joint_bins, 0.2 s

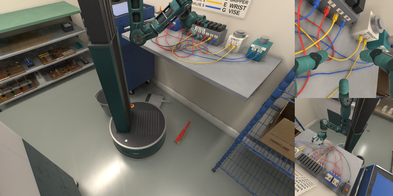R joints -4 -8 139 40 -107 54, 419 112 1021, 74 20 -65, 54 -75 38, 61, tips 0 -39 153, 33 19 152, -33 19 153. Torso joints 758. Base. Camera 162 -794 1391, -5 69 -72, 100 4 -3

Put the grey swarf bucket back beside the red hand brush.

128 128 128 128 128 128 105 128 128 128 128 128 128 128 128 128 128 128 128 130
